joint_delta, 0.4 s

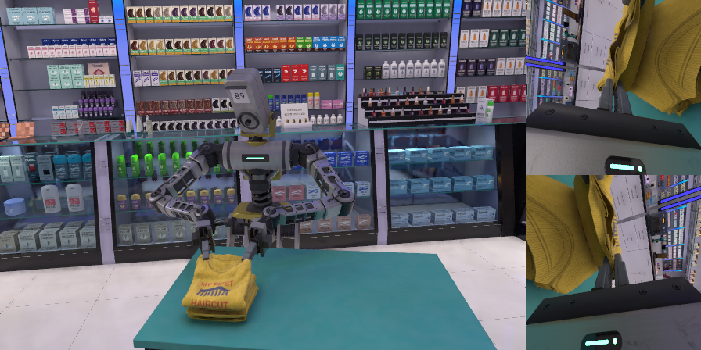R joints 54 33 -70 97 2 -47 -19, 617 -74 128, 90 27 -36, 37 1 93, 6. L joints 60 30 -78 96 0 -51 -10, 615 54 127, 90 -25 -35, -37 -1 -93, 5. Torso joints 405. Base. Camera 1729 302 679, -96 -16 -24, -16 99 -3

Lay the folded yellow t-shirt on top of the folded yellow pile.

R431506513520381517551498 L441507502520387500548497 B500500500
